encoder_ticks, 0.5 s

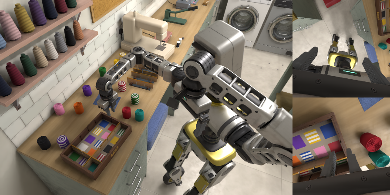R joints 86 76 -88 108 -89 91 97, 388 -368 122, -5 1 -100, -90 -43 4, 26. L joints 157 26 -102 93 -29 106 -111, 267 83 482, 0 0 -100, 0 -100 0, 110. Torso joints 469. Base. Camera 582 379 993, -34 -61 -71, -88 48 1
3032,2909,1045,3274,1030,3080,3149,26,3838,2341,883,3101,1722,3250,785,110,469,0,0,2048

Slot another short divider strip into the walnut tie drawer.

2999,3157,1050,3395,994,3098,3017,26,3839,2341,883,3101,1722,3251,785,110,469,0,0,2048
